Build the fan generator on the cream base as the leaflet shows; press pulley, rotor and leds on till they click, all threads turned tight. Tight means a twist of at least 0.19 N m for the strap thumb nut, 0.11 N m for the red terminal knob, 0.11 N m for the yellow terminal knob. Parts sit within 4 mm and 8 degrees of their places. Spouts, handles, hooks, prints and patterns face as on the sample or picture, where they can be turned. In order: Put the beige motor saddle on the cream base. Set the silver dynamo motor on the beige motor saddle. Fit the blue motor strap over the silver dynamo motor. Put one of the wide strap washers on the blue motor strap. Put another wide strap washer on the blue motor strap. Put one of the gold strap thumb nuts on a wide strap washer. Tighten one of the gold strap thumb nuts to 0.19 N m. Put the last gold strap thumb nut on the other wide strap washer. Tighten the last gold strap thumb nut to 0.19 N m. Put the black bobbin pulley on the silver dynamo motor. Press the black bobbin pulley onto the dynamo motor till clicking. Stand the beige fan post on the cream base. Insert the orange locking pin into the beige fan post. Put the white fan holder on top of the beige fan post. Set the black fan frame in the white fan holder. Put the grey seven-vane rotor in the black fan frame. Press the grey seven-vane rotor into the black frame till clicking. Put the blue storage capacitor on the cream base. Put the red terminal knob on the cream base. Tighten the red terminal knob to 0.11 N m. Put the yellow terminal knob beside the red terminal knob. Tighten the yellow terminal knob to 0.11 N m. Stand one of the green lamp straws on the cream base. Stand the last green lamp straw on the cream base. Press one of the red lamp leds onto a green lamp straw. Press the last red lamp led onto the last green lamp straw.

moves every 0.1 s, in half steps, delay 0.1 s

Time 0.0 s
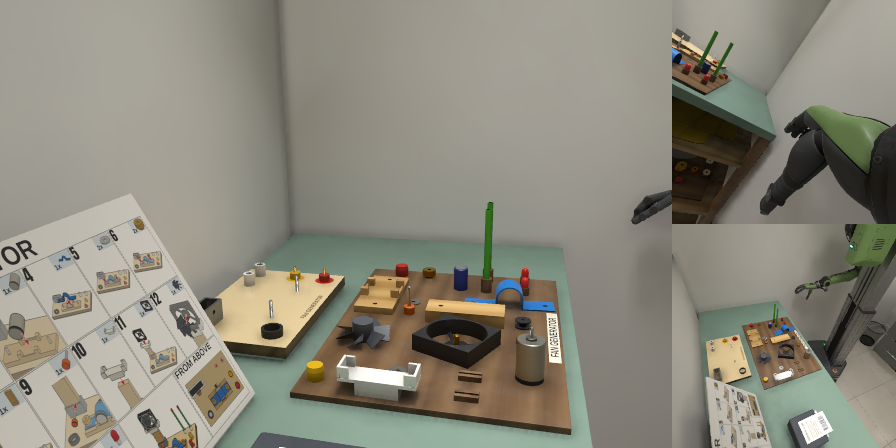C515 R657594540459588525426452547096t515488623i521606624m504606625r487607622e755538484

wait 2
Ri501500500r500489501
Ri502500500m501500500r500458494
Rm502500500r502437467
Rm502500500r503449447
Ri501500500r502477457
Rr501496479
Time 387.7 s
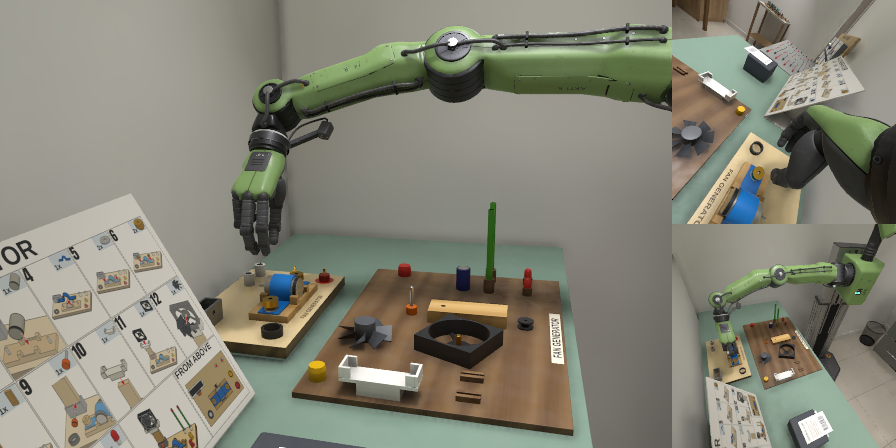C515 R469568475499600500470500405034t515522624i524571625m506571625r490540566e543505491

R502450500e500452498
R500450498e500452498
R500454498e500454498
R502454498e500454498
R502452500e500454498
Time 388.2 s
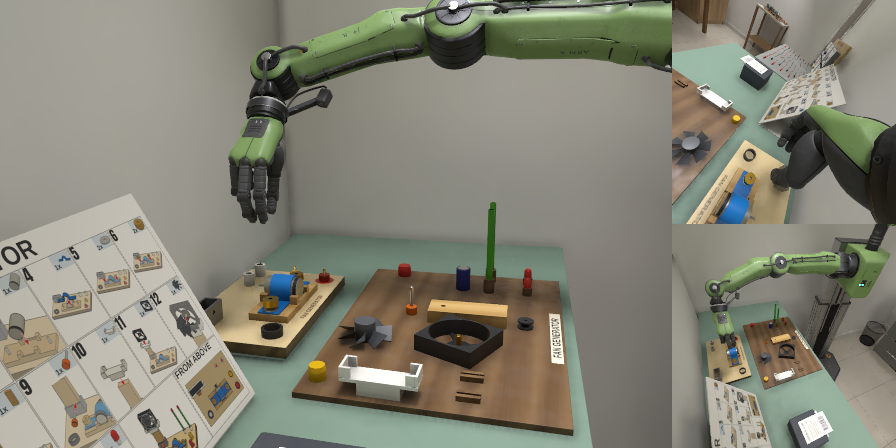C515 R469556475499600500470500405034t515522624i524571625m506571625r490540566e543493491

R502452500e500454500
R502454500e500454500
R502454500e500454500
R502450500e500454498
R500452500e500454498
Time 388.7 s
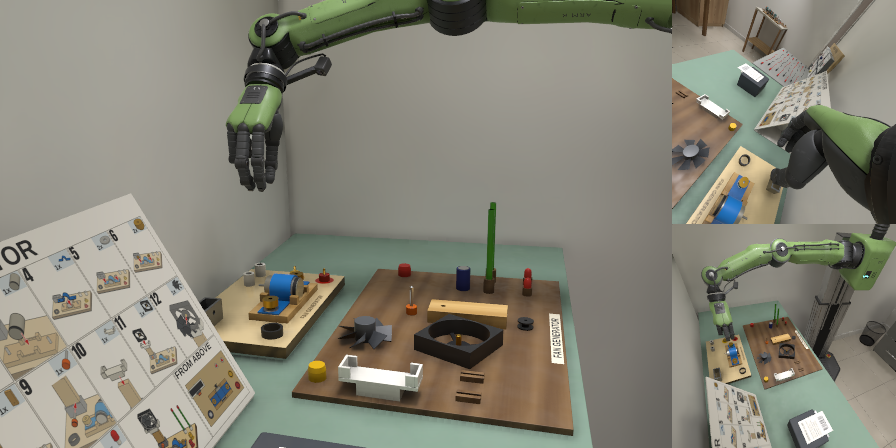C515 R469543475499600500470500405034t515522624i524571625m506571625r490540566e543481491

R500454498e500454498
R502462498e500456500
R502472500e500464502
R502484500e500478502
hold
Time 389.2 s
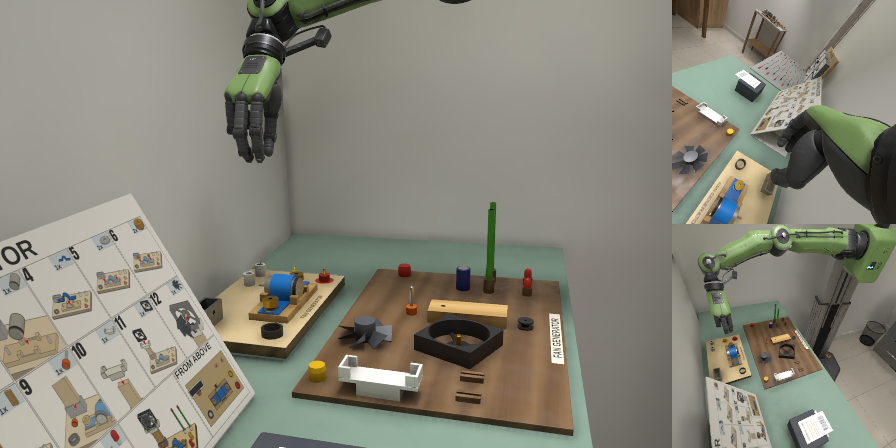C515 R469535475498600500469500405034t515522624i524571625m506571625r490540566e544471492

hold
hold
hold
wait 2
R500498500t500496501i499506501m499495497
Rt500485502i497518502m499482485
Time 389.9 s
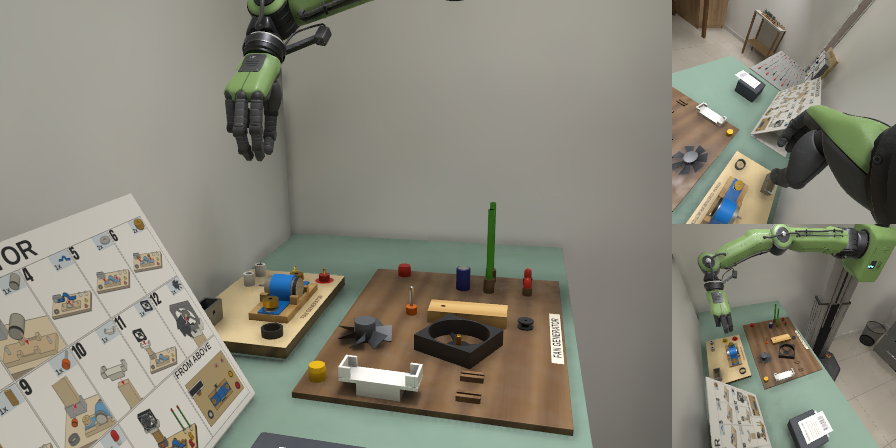C515 R469535475498600500469500405035t515521624i524572625m506570625r490540566e544471492

Rt500474501i494528500m499473465
Rt500471498i493527497m500480461
Rt500480497m501491467
Ri497507498m501498485
Rm501498493
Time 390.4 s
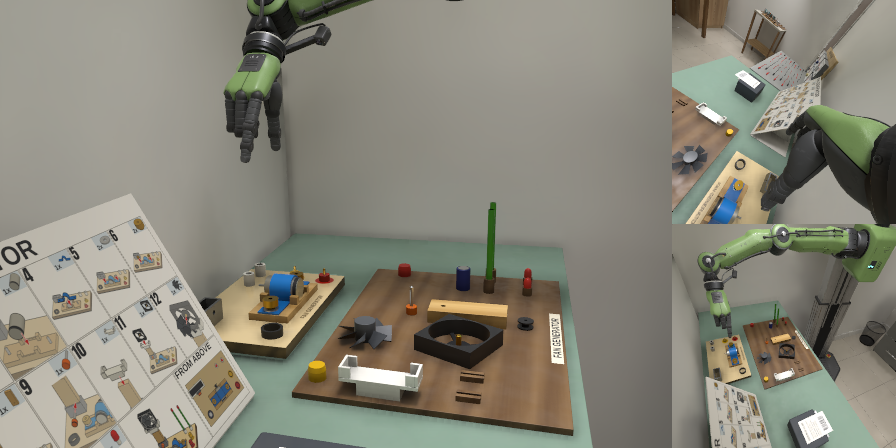C515 R469535475498600500469500405070t515489623i516605624m506544578r490540566e544471492

Rm500500496
Rt500501500i500498500
R510516489500492500500t500509501i500491501
R524538473498484500500t500513501i500488501
R538562459496476501500t500515501i500484501
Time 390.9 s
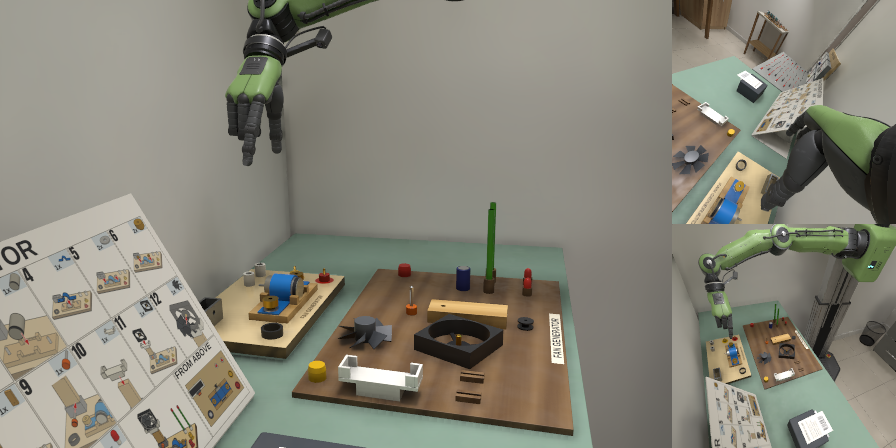C515 R472540471498600499477499403056t515499624i515595625m506544574r490540566e544471492

R549574450495472503500t500513500i500485500
R560578446495468503500t500512500i500487500
R566576447493470505500t500513500i500488500
R570574447493470507500
R572574448495472509500t500499500i500499500
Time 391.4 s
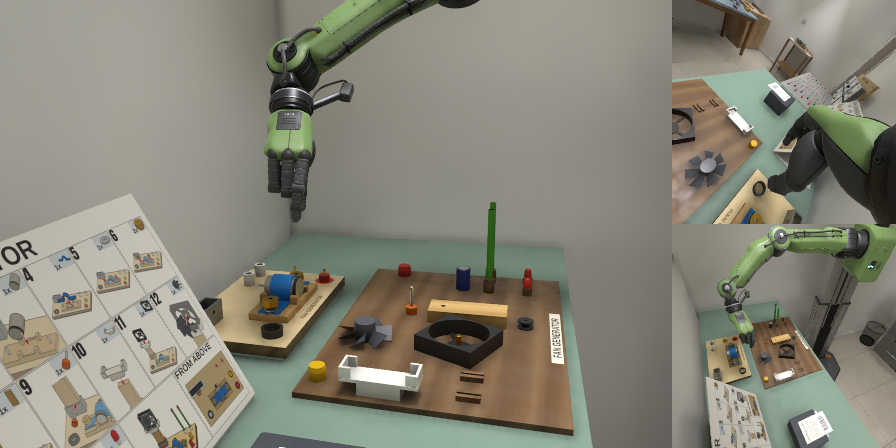C515 R488560458494600494504494400028t515516625i515576625m506544574r490540566e545474496

R576572450498474512500t500502500i500498500
R577572452500474512500t500503500
R581570455502476516500t500504500
R585568457501478520500t501514498i501486498m500500499r500500499
R593562459503480525500t500501500i499500500m500500501r501500500
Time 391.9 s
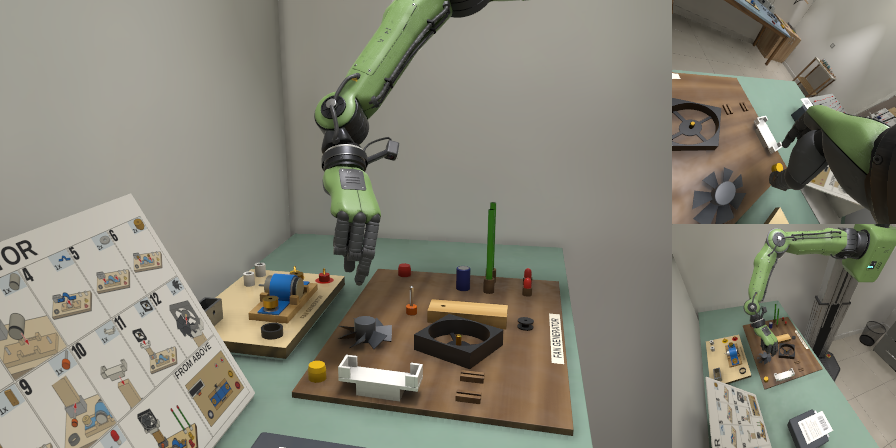C515 R506577446483598492524497403023t515520624i516572625m506543574r490540566e546477499

R598558463504480527500m500500501r500500501
R605550468504482529500i499507501m500500501r500500501
R610540477504484529500
R615530486504484529500
R618520494504484529500
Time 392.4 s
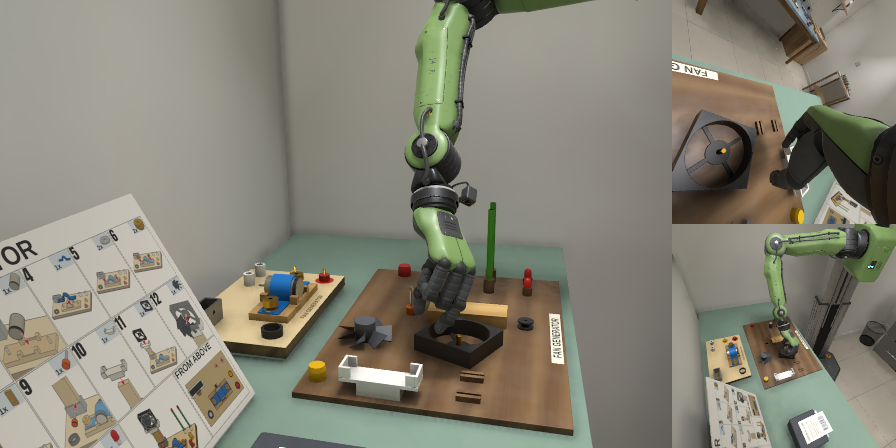C515 R533589439460591492538508408025t515519625i515575625m506543575r490540566e551484507

R619512501500486526500
R619508503499488522500
R613498498496490518500
R606486491494492513500
R585474484495494509500
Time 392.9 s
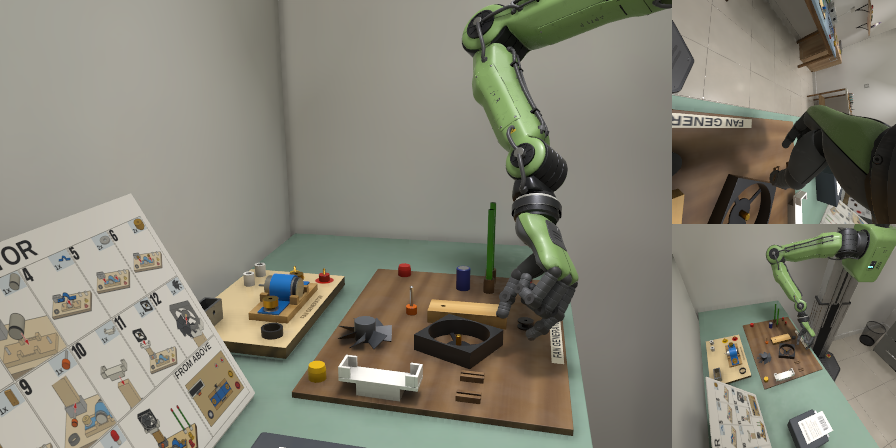C515 R562589438445582486545515412025t515519625i515575625m506543575r490540566e571503525

R563466483497494506500
R534474487
R513488494
hold
hold
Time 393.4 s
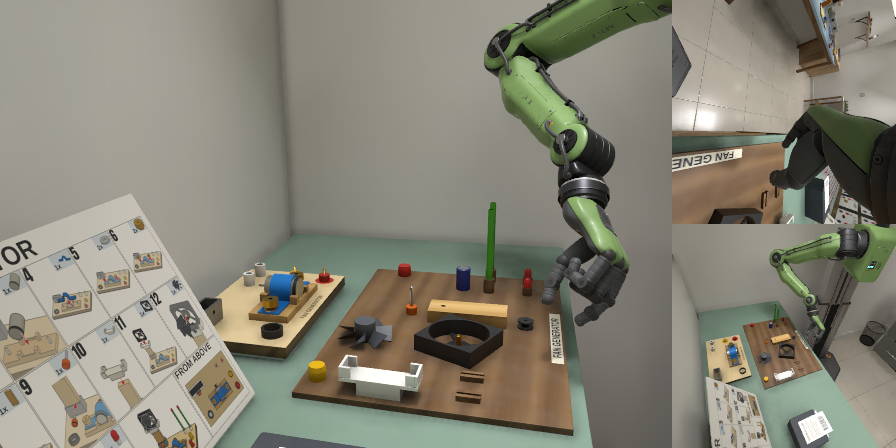C515 R570584435443580483547515413025t515519625i515575625m506543575r490540566e577506528

hold
hold
B500500498
B500500487
B500500470
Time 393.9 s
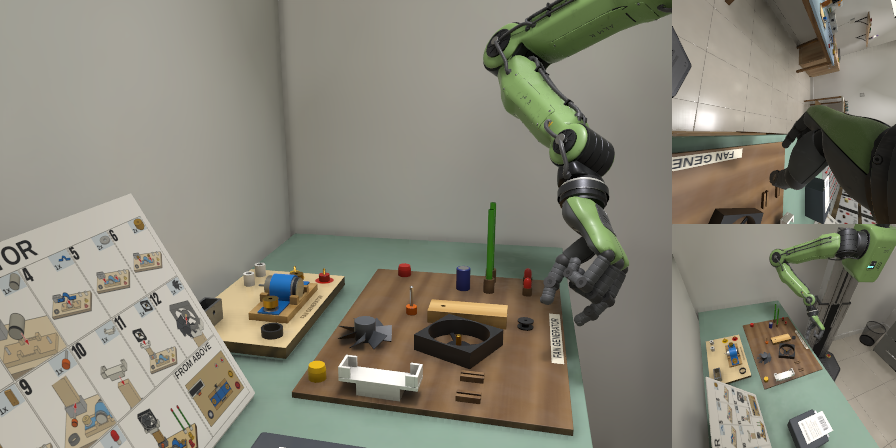C515 R570584436443580484546515412025t515519625i515575625m506543575r490540566e578506529

B500500451
R502500502 B500500440
B500500434
B500500437
B500500445
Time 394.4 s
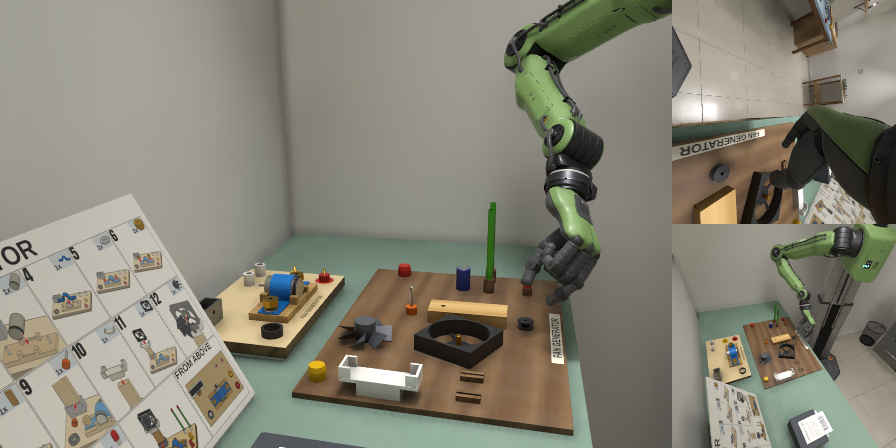C515 R568584457441580496527515405025t515519625i515575625m506543575r490540566e594506546

B500500459
B500500478
hold
R498500498
hold
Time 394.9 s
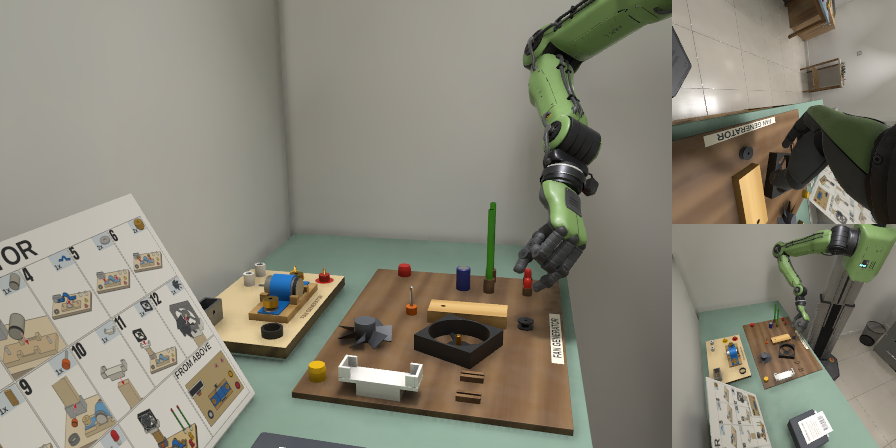C515 R568584465441580500519515403025t515519625i515575625m506543575r490540566e601506552

hold
hold
R508516503496500501500
R515534506492500503500
R521540511491500505500
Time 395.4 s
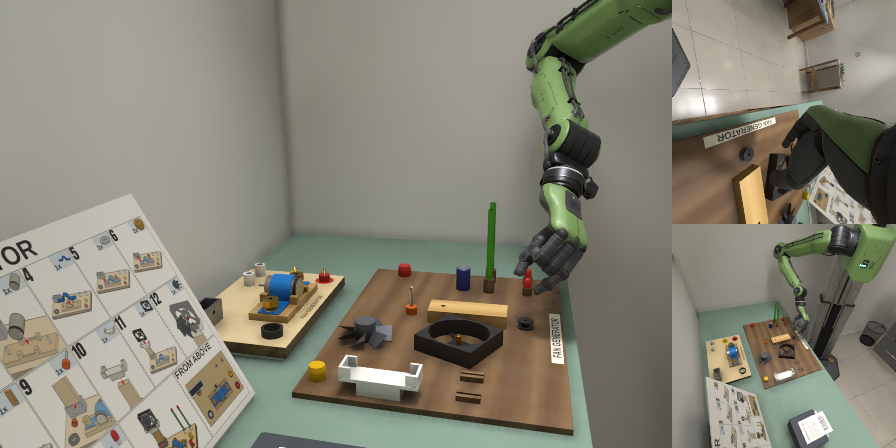C515 R569587466440580498519512403025t515519625i515575625m506543575r490540566e607510552

R519534509493500505500
R511522506495500503500
hold
hold
hold
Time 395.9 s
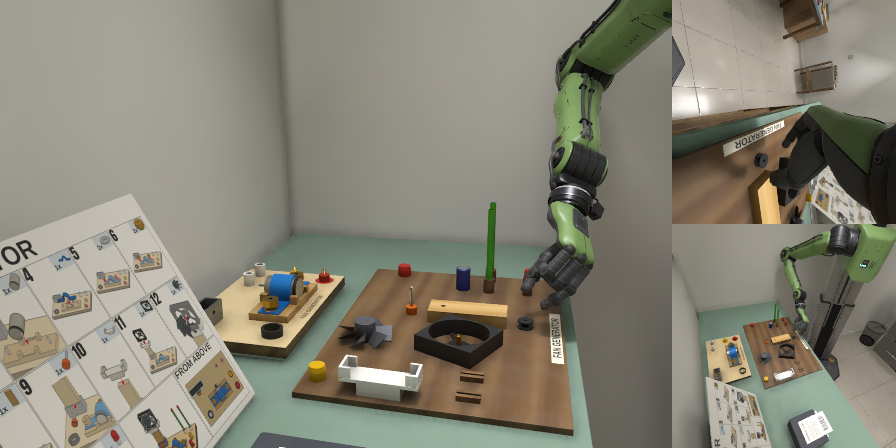C515 R571592467438578495519509402025t515519625i515575625m506543575r490540566e617514551

R498510500494500503500
R494524499489500507500
R492532499489502509500
R492534499489504509500
R490532499491504507500
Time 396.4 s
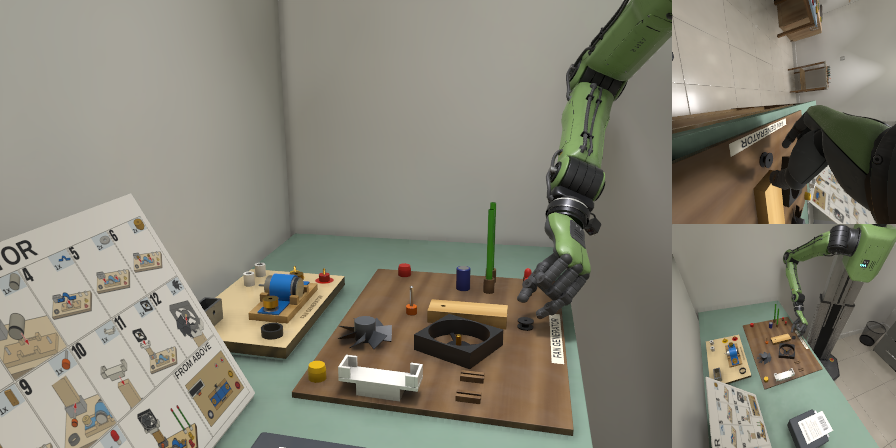C515 R570599466433574490517502401025t515519625i515575625m506543575r490540566e624520549

R492526499495506507500
R496522499497504506500
R498516500497504504500
R498508500
hold
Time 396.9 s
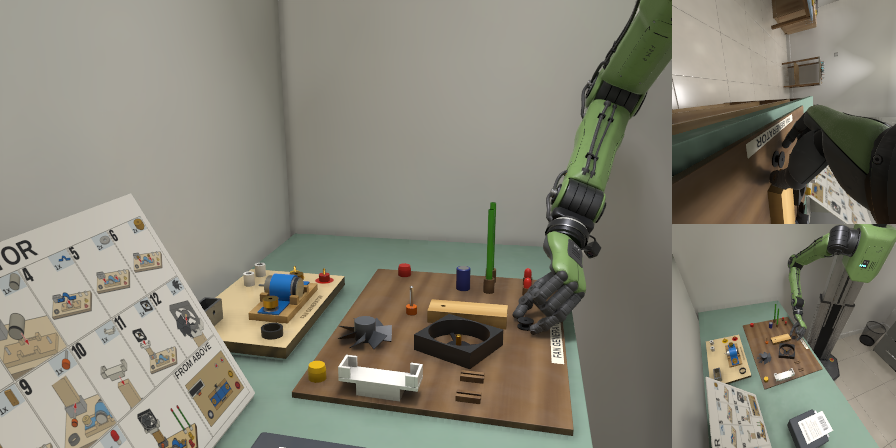C515 R568603466430571490514500401025t515519625i515575625m506543575r490540566e630526545

R500500500
Rt500505500i500496500
Rt500506500i500495500
Rt500506500i500495500
Rt500505500i500495500
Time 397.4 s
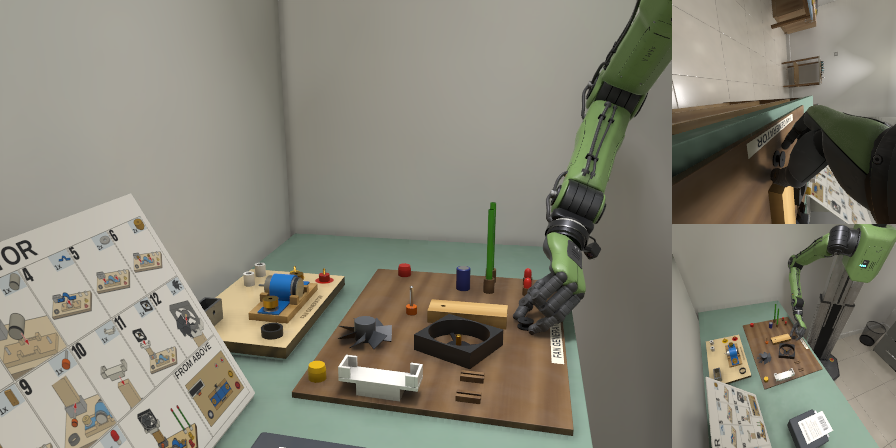C515 R568603466430571490514500401018t515524625i515571626m506543574r490540566e630526545

Rt500505500i500495500
Rt500505500i500494500
Rt500505500i500494500
Rt500505500i500494500
Rt500503499i500496499
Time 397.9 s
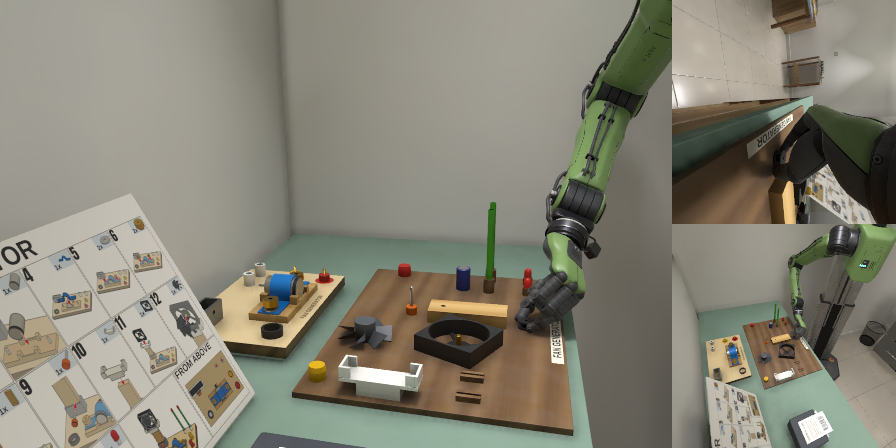C515 R568603466430571490514500401009t515530625i515564626m506543574r490540566e630526545

Rt501509497i501490497m500500498r500500498
Rt502516494i503484494m500500497r500500497
Rt502518494i503483494m500500497
Rt502518494m500500497r500500497
Rm500500497r500500497
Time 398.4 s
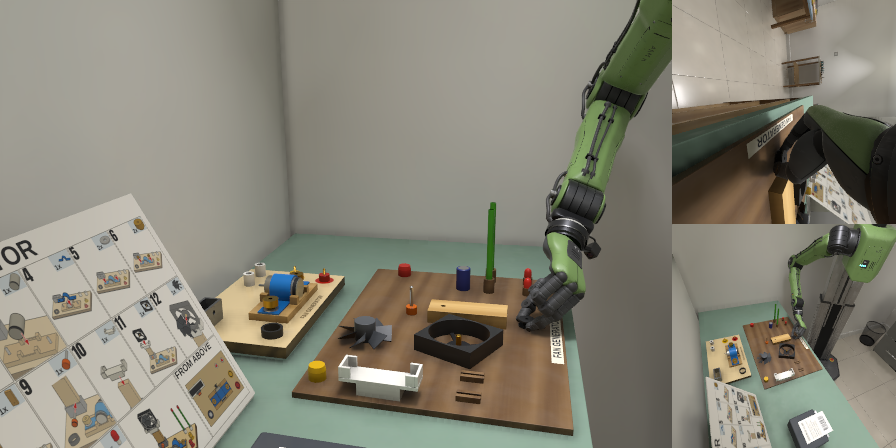C515 R568603466430571490514500401005t515532624i516561625m506544571r490540563e630526545

Rt502515496i502487496m500500497
Rt501509498i501492498m500500497r500500497
Rt501507498i500494498m500500497
Rm500500497r500501497
Ri501493498m500500497r500501497
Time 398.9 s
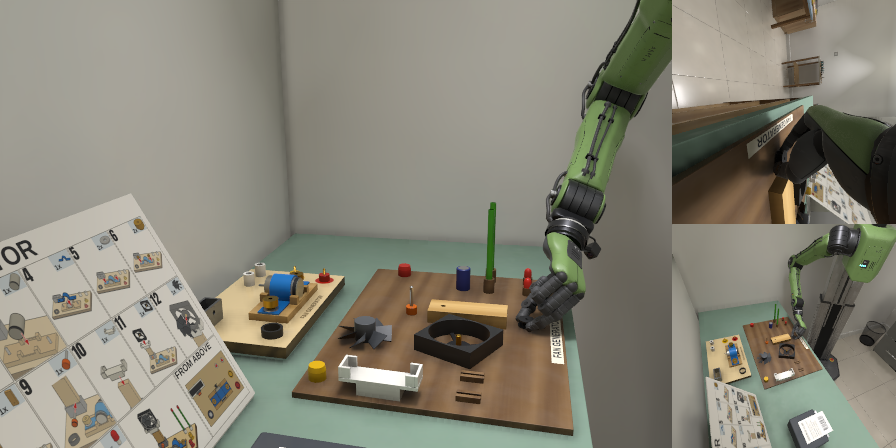C515 R568603466430571490514500401006t515531624i515562625m506544566r490541559e630526545

Rm500500497
R500502500
Rm500501498r500501499
hold
Rr500502499
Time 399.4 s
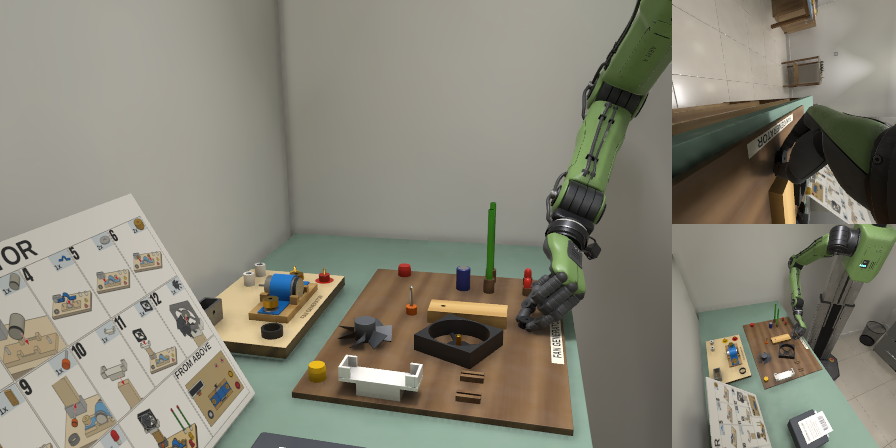C515 R568603466430571490514500401007t515531624i516562625m506545563r490543556e630526545

hold
R495490503500496498500t502511497i502490497
R491472505499490494500t502512497i502489497
R483464506494492483500t502510497i501490497
R473468506492500473500t501507498i500493498
R465472505493508467500
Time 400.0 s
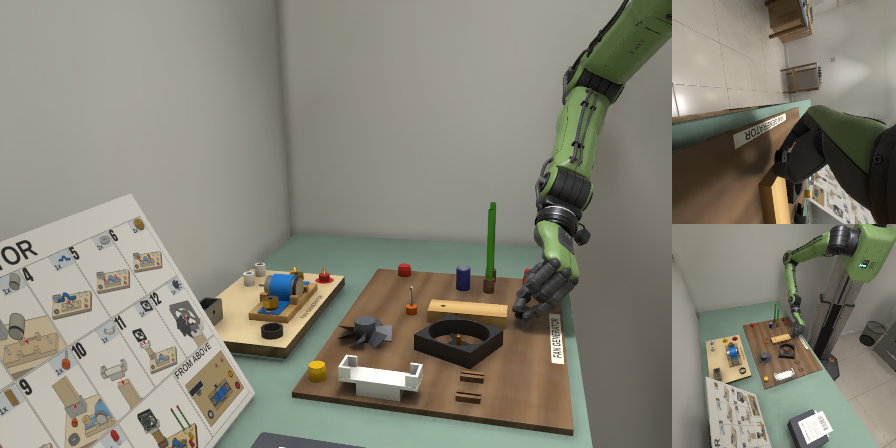C515 R565597468441579485517493402007t515531624i515562625m506545563r490543556e615516550

R465474501493514465500
R468478498493518465500
R468480498491520466500
R468484498490522468500
R468486496490524470500
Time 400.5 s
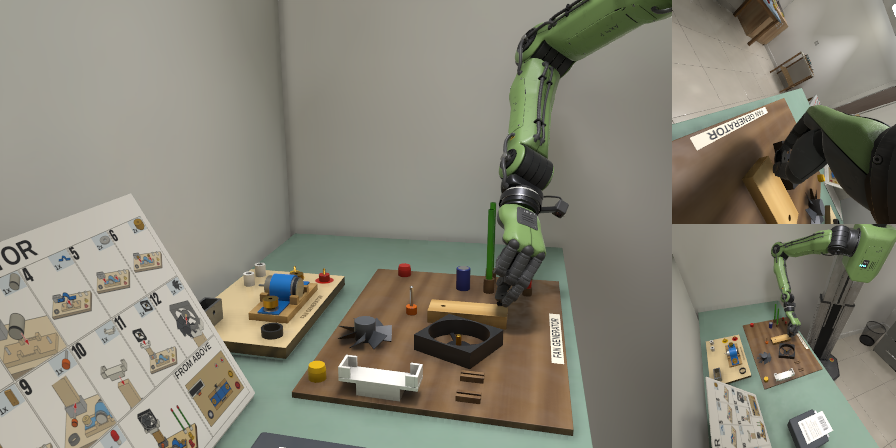C515 R557592467465593486497484401007t515531624i515562625m506545563r490543556e594504550

R468488496490526472500
R468488496489528474500
R466488495487528476500
R464490497485528476500
R462492499483528477500
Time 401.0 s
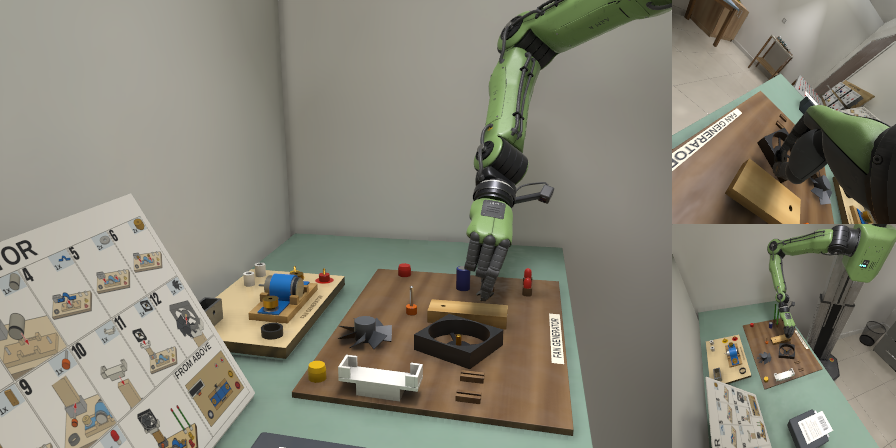C515 R550590466482597482472478407007t515531624i515562625m506545563r490543556e588500547

R458492498483528477500
R453492502481528477500
R447490505481526479500
R440490514479526479500
R430488524477524479500
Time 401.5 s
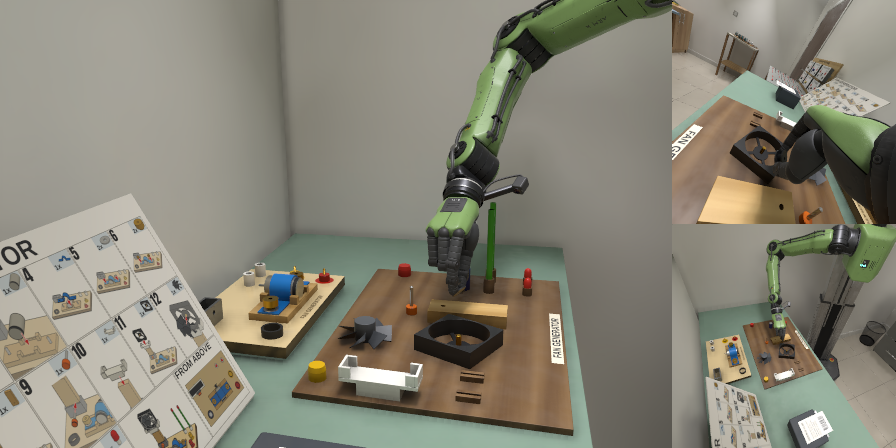C515 R536587468497594467443471423007t515531624i515562625m506545563r490543556e585501546

R424488538477524479500
R426490550479526479500
R437496558481526479500
R453504560483528479500
R468512558485528478500
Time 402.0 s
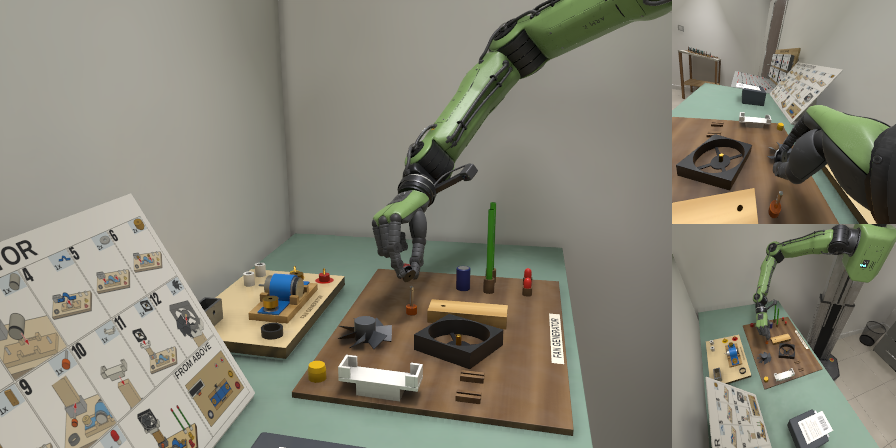C515 R520585481505586450422472445007t515531624i515562625m506545563r490543556e584503544

R478518555487530478500
R487522553487530478500
R495526552485530478500
R501528551485528478500
R505532551485528478500
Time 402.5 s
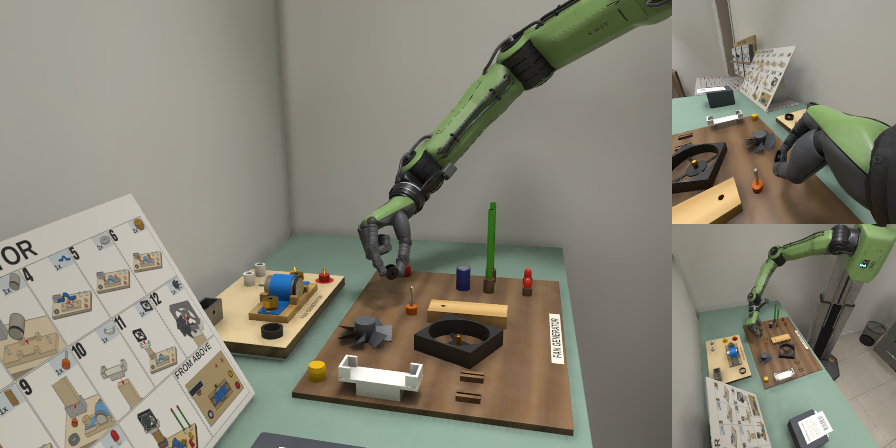C515 R518590493507579439407483468007t515531624i515562625m506545563r490543556e588509544

R509532550487528478500
R514534546487528478500
R516532543489524480500
R515526534490520484500
R511516524493512489500
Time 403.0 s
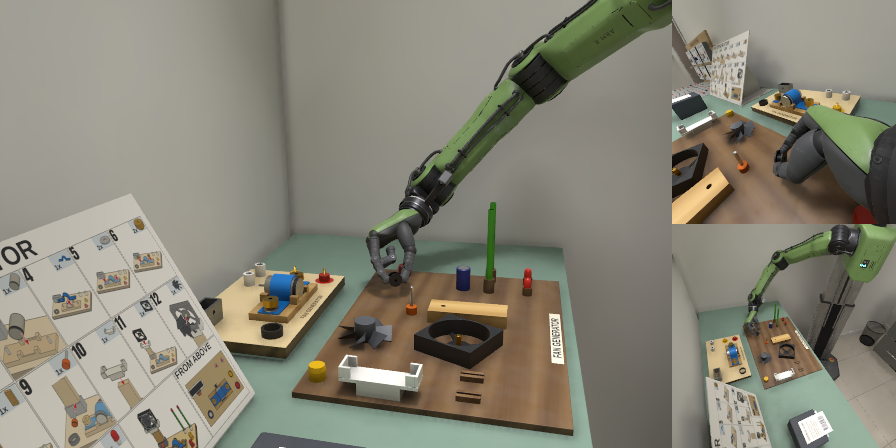C515 R521598504505570429400498491007t515531624i515562625m506545563r490543556e593515543

R505508511497506494500
hold
hold
R500508500500502500500
R500516500500506500500
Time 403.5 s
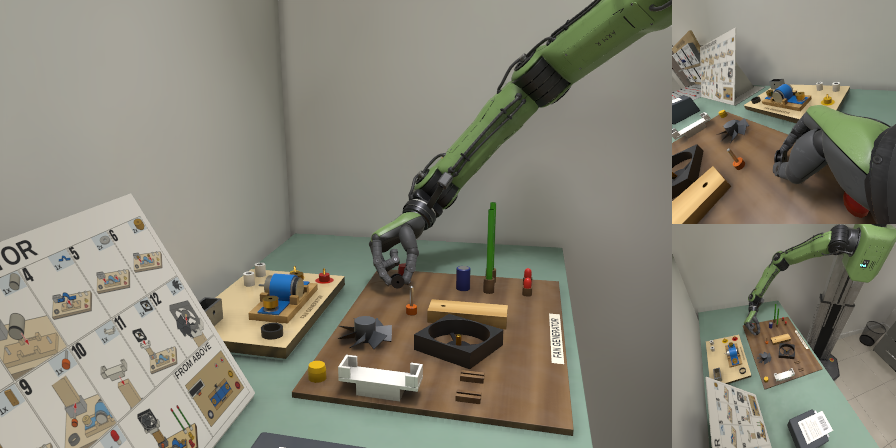C515 R522599506504569427400500494007t515531624i515562625m506545563r490543556e594516543

R500518500500508500500
R500514500500508500500t500506499i501495499
R502508498t500502500i500498500
Rt500499500i500501500
Rt500498500i500502500
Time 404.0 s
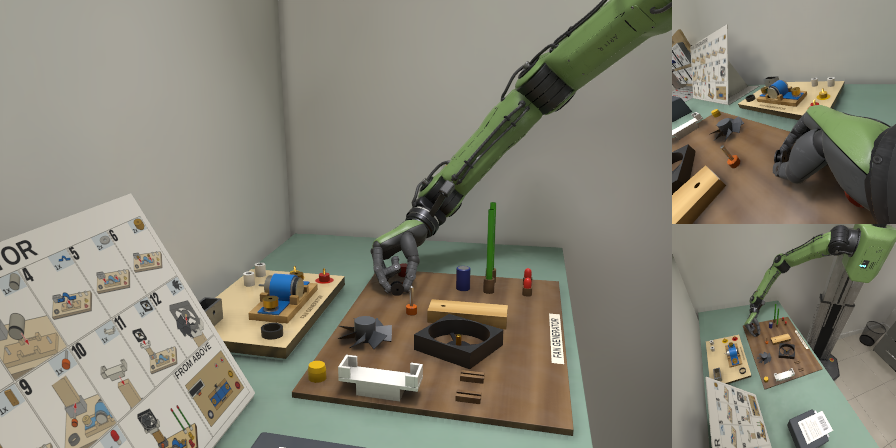C515 R522602506501568427400500499008t515530624i515563626m506545563r490543556e596519542

Rt500497500i500503500
R500500500t500496500i500504500
Rt500494500i499507500m500499505r500498504
Ri500506500m500499506r500497506
Ri500504500m500500506r500498507
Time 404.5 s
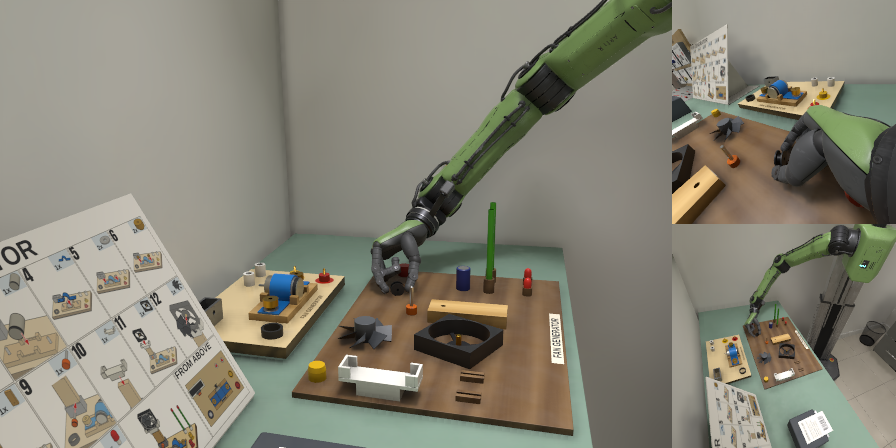C515 R522602506501569427400500499018t515524624i515571625m506544568r490541560e596519542

Rt500498500m500500506r500499506
Rt500497500i500502500m500500506r500500504
Rm500500502r500500503
Rm500500502
hold
hold
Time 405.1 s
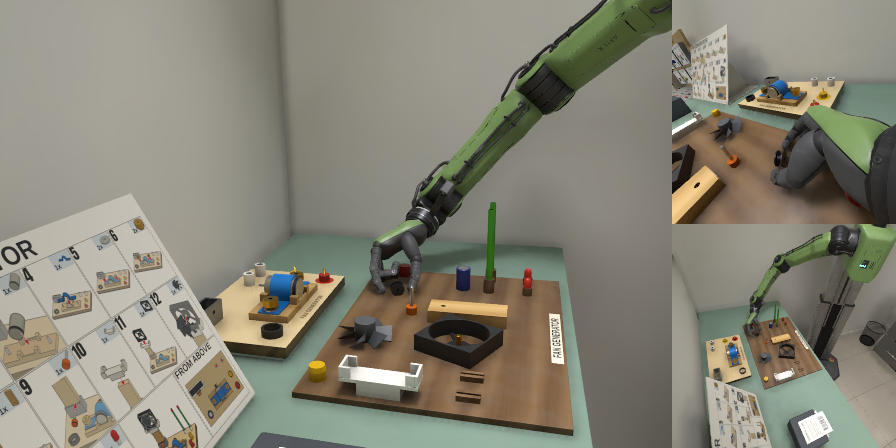C515 R522602506501568427400500499023t515521624i515573626m507544574r490541566e596519542

hold
R500492498508496499500t500496500i500504500
R498482498518490499500
R499476496526484500500
R499478494530482500500
R499480494534482503500
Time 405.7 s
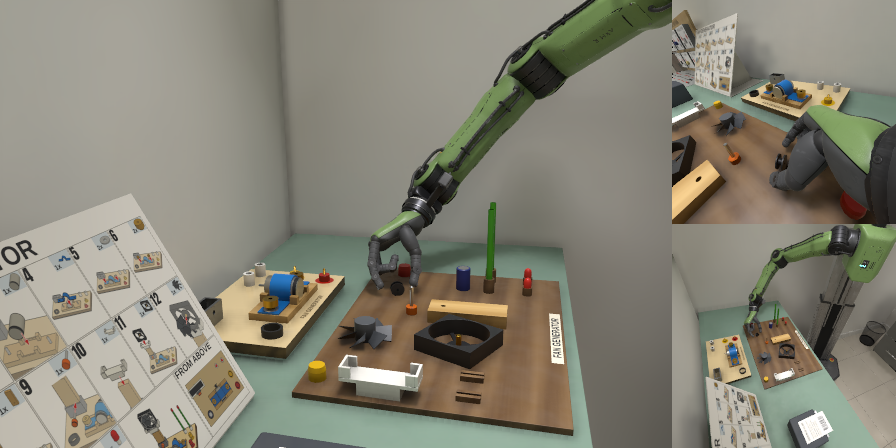C515 R522599505509581442401502488028t515517624i515577626m506544574r490541566e591509546

R499482494534480503500
R501486494532480502500
R499488494532480504500
R499490494534480505500
R501490494534480505500
